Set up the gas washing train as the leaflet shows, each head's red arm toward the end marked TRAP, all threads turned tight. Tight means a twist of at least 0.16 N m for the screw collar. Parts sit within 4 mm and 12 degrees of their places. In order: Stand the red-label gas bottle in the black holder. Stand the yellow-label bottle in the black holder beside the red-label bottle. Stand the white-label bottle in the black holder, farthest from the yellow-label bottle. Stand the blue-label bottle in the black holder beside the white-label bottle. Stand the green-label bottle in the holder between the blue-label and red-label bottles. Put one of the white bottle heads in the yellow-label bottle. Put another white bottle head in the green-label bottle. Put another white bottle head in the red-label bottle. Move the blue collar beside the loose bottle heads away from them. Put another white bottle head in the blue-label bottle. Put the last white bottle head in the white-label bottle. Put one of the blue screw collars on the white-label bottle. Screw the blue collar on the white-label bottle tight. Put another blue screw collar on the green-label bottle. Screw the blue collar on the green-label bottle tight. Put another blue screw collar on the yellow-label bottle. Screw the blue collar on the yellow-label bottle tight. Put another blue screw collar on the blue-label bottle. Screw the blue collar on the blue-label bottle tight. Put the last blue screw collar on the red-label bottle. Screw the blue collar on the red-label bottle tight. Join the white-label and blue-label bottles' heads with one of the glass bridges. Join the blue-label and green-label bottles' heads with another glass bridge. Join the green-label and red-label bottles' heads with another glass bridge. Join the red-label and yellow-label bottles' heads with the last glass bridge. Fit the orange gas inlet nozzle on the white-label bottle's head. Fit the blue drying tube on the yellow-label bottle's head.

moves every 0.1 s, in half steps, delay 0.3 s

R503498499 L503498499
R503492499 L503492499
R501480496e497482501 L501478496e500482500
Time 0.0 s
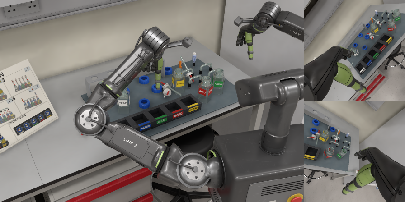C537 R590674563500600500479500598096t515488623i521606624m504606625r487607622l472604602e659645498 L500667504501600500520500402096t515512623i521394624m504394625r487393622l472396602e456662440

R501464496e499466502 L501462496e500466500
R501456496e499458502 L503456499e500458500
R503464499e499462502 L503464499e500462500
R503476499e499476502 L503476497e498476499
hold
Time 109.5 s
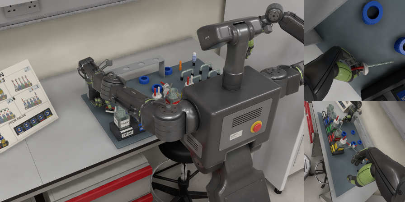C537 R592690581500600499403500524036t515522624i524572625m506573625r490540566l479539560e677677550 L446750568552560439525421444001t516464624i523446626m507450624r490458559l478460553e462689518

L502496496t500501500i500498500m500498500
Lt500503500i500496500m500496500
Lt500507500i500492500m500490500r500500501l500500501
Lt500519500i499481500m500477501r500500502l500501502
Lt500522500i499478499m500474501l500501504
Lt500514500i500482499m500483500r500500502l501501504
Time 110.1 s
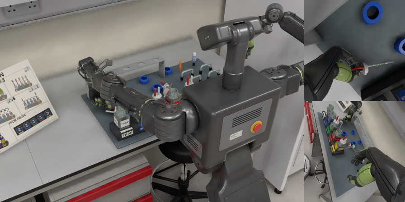C537 R592690581500600500403500524036t515522624i524572625m506573625r490540566l479539560e677677550 L446750568552560439525421444006t515466624i524443626m507448624r490458559l478460553e461689518

Lm500479501r500500502l501500504
Lm500479502r500500502l501500502
Li501495500m499477502r500500502
Li501495500m499476502r500500502
Li501495500m499474502
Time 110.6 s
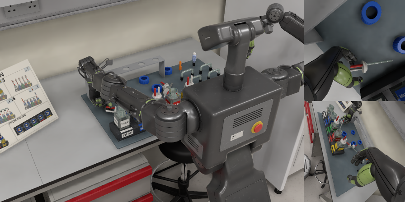C537 R592690580499600500403500524036t515522624i524572625m506573625r490540566l479539560e677677551 L446749568552560439525421443045t515487624i523422625m506432623r490459563l479461559e461689518

Li501495500m500472502r500501501
Lm500471501r500501501
Lm500470501
Lm500469500
Lm500468500
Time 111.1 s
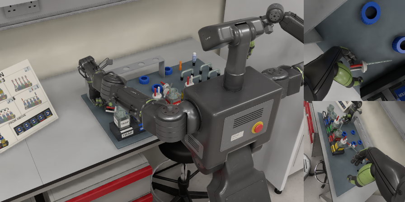C537 R592690580500600500403500524036t515522624i524572625m506573625r490540566l479539560e677677551 L447748567552560439525421443048t515487624i524419625m506428624r490459565l479461559e461688518

L494510504504500502500m500467500
L490500509513506506500m500466499
L486490511522510510500i500499500m500466499
L486482511527512512500i499502500
Re503500499 L496482505530514516500i499503500m499480498e451458439
L511484496532516516500m500491499e451456428
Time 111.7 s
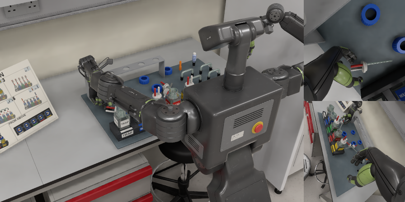C537 R592690580499600500403500524036t515522624i524572625m506573625r490540566l479539560e677677551 L446747568549564441526425440054t515487624i524416625m506419626r490460566l479461559e457686514

L520484489534516517500m500501500
L523484484537518521500m500519502
L527486479542524528500m500522501
L534486478546530534500m500518500
L539486476547536538500m500509500
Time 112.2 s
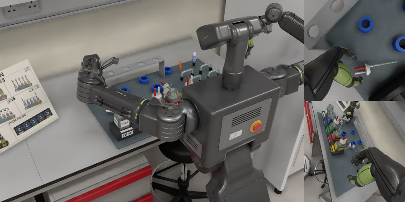C537 R592690581500600499403500524036t515522624i524572625m506573625r490540566l479539560e677676550 L445744571531585457526449418065t515487624i523419625m506395624r490460566l479461559e443675497

L542490475544536539500
L535502480536530533500
L525512487524520524500
L512512492512510512500
Le500500500
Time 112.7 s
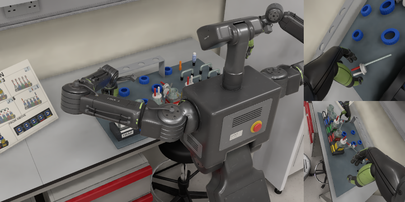C537 R592690581500600500403500524036t515522624i524572625m506573625r490540566l479539560e677676550 L453741566492599493510494401053t515487625i523419625m506418625r490460566l479461559e436670476

Re499504502
hold
hold
hold
hold
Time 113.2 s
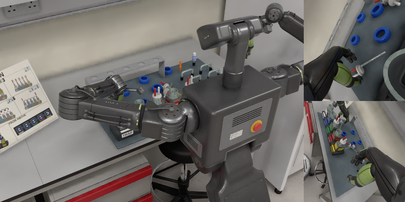C537 R592690581500600500403500524036t515522624i524572625m506573625r490540566l479539560e677676550 L455743566480598506500506400053t515487625i523419625m506419626r490460566l479461559e435673473

hold
L498498499
hold
L499498497
hold
hold
